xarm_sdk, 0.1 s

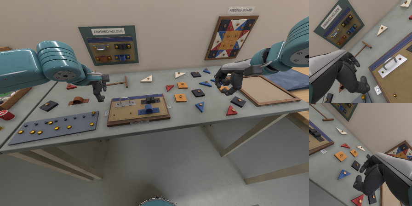R 473 -309 132, 0 0 -100, 100 0 0, 4, tips 18 33 107, 18 61 108, 6 44 74. L 575 153 81, 0 -1 -100, -100 -3 0, 22, tips 17 -21 107, 17 -73 108, 6 -43 74. Base. Head -9 46. Camera 206 -12 381, 69 -11 -72, -15 -99 0
right.set_servo_cartesian([472.9, -309.0, 131.7, 180.0, -0.2, 89.9])
right.set_gripper_position(39)
right.move_thumb(17.9, 32.8, 106.5)
right.move_index(17.9, 60.7, 108.2)
right.move_middle(6.4, 43.6, 74.5)
left.set_servo_cartesian([575.1, 153.2, 80.9, -179.9, -0.4, -88.4])
left.set_gripper_position(191)
left.move_thumb(17.0, -21.3, 106.9)
left.move_index(16.9, -72.5, 108.2)
left.move_middle(6.2, -43.3, 74.2)
base.move(0.0, 0.0, 0.0)
head.move(-8.8, 45.7)

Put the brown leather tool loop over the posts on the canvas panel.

right.set_gripper_position(35)
right.move_thumb(18.0, 32.8, 106.5)
right.move_index(17.8, 60.5, 108.0)
right.move_middle(6.3, 43.0, 74.1)
left.set_servo_cartesian([595.8, 205.9, 81.0, -179.8, -0.2, -87.3])
left.move_thumb(16.9, -21.1, 106.8)
left.move_index(17.0, -72.6, 108.1)
left.move_middle(6.2, -43.3, 74.3)
